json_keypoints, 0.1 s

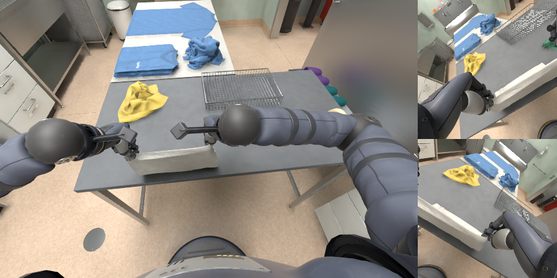R 407 -38 1012, -4 10 -99, 100 6 -3, 0, tips 7 58 118, 21 50 125, 4 75 126, -13 73 122, -27 70 109. L 405 180 1013, -4 -10 -99, -100 3 4, 0, tips 14 -38 125, 22 -50 126, 2 -49 126, -13 -47 122, -28 -49 109. Base. Head -6 54. Camera 123 -7 1441, 58 -6 -81, -10 -99 0
{"right": {"points": [412.1, -50.2, 1131.6, 397.3, -38.8, 1012.7, 417.2, -37.5, 1012.0], "thumb": [7.5, 57.8, 118.0], "index": [20.6, 49.6, 125.1], "middle": [4.2, 75.4, 125.9], "ring": [-12.5, 72.8, 121.9], "little": [-27.3, 69.7, 109.4]}, "left": {"points": [410.0, 192.5, 1132.1, 395.4, 180.7, 1013.2, 415.4, 180.0, 1012.4], "thumb": [14.3, -38.2, 124.6], "index": [21.7, -50.1, 125.6], "middle": [1.9, -48.8, 126.0], "ring": [-12.6, -47.1, 121.6], "little": [-27.5, -48.6, 109.0]}, "base": [0.0, 0.0, 0.000], "head": [-0.102, 0.948]}

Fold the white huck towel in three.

{"right": {"points": [403.6, -50.4, 1118.2, 382.5, -39.4, 1000.1, 402.3, -38.1, 998.4], "thumb": [19.4, 74.9, 108.4], "index": [19.4, 33.3, 117.2], "middle": [4.0, 73.1, 125.7], "ring": [-12.6, 72.9, 122.0], "little": [-27.7, 69.2, 109.2]}, "left": {"points": [401.5, 192.4, 1117.7, 380.7, 181.3, 999.6, 400.6, 180.6, 997.8], "thumb": [19.4, -70.5, 108.4], "index": [18.7, -30.7, 116.4], "middle": [4.7, -38.5, 119.9]}, "base": [0.1, 0.0, 0.000], "head": [-0.105, 0.947]}
